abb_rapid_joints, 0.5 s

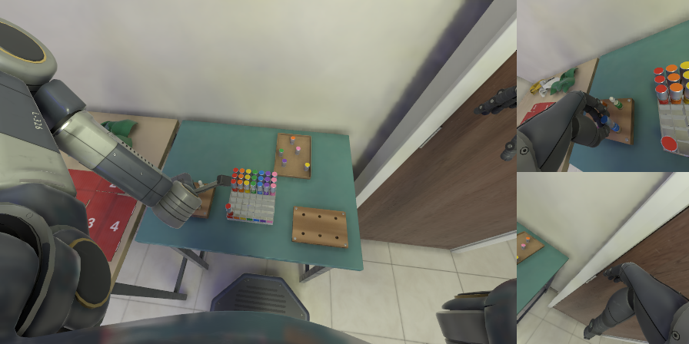R joints 82 75 -54 100 73 -91 8, 451 -420 1211, 0 0 -100, 100 0 0, 96, tips 15 -12 123, 21 106 124, 4 106 125, -13 107 122, -28 104 102. L joints 32 96 -147 127 -150 75 -25, 346 226 950, -1 -1 -100, -82 -57 1, 5, tips 14 -38 123, 25 -66 127, 6 -51 123, -10 -43 56, -22 -42 51. Torso joints 702. Base. Head 7 59. Camera 100 7 1548, 51 6 -86, 12 -99 0
T_ROB_R: MoveAbsJ [81.6,75.3,-54.2,100.3,73.2,-90.5,8.3], vmax, fine, tool0;
T_ROB_R: g_MoveTo 96.0;
T_ROB_R: Set_thumb [14.9,-12.0,123.1];
T_ROB_R: Set_index [21.1,105.6,124.2];
T_ROB_R: Set_middle [3.9,106.3,125.3];
T_ROB_R: Set_ring [-12.5,106.7,121.6];
T_ROB_R: Set_little [-28.1,104.4,102.2];
T_ROB_L: MoveAbsJ [31.8,95.6,-146.9,126.7,-149.5,74.9,-25.0], vmax, fine, tool0;
T_ROB_L: g_MoveTo 5.5;
T_ROB_L: Set_thumb [13.6,-38.2,123.1];
T_ROB_L: Set_index [24.8,-66.1,126.9];
T_ROB_L: Set_middle [5.8,-51.2,122.8];
T_ROB_L: Set_ring [-10.0,-43.0,56.1];
T_ROB_L: Set_little [-21.8,-41.8,51.0];
Set_torso [702.1];
Set_base [0.0,0.0,0.0];
Set_head [6.8,58.9];

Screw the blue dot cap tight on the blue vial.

T_ROB_L: MoveAbsJ [31.6,95.6,-146.9,126.7,-149.5,75.1,-24.9], vmax, fine, tool0;
T_ROB_L: g_MoveTo 24.4;
T_ROB_L: Set_thumb [14.5,-28.8,123.8];
T_ROB_L: Set_index [23.9,-68.4,125.5];
T_ROB_L: Set_middle [6.8,-69.0,124.7];
T_ROB_L: Set_ring [-9.9,-40.5,62.7];
T_ROB_L: Set_little [-21.6,-39.3,56.4];
Set_base [0.3,0.2,0.0];
